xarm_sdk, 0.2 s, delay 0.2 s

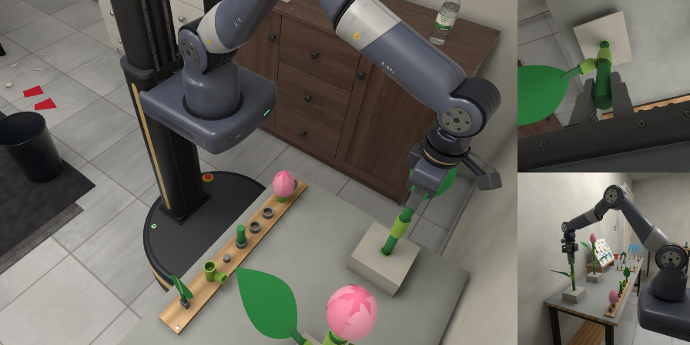R 628 -48 270, 0 0 -100, 0 -100 0, 19. Base. Camera 641 -575 850, -38 52 -77, 79 61 2
arm.set_servo_cartesian([627.8, -47.8, 269.8, -180.0, -0.1, -0.3])
arm.set_gripper_position(145)
base.move(0.0, 0.0, 0.0)

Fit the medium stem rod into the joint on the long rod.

arm.set_servo_cartesian([627.6, -48.3, 254.5, -180.0, -0.2, -0.3])
arm.set_gripper_position(0)
base.move(0.0, -0.1, 0.0)
